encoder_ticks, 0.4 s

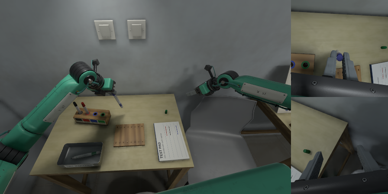R joints 65 74 -80 102 -91 39 -3, 621 -401 885, 50 38 -78, 47 -87 -11, 70. L joints 53 25 -49 106 -128 88 39, 632 54 959, 38 -35 -86, -38 -90 20, 13. Torso joints 624. Base. Head -11 46. Camera 134 -18 1416, 68 -14 -72, -20 -98 0
2788,2896,1133,3209,1012,2489,2013,70,2655,2337,1493,3252,587,3053,2489,13,624,0,0,2048,1917,2570

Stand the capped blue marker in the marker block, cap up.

2788,2896,1134,3207,1015,2489,2008,70,2683,2430,1510,3286,595,3176,2511,0,624,0,0,2048,1917,2570
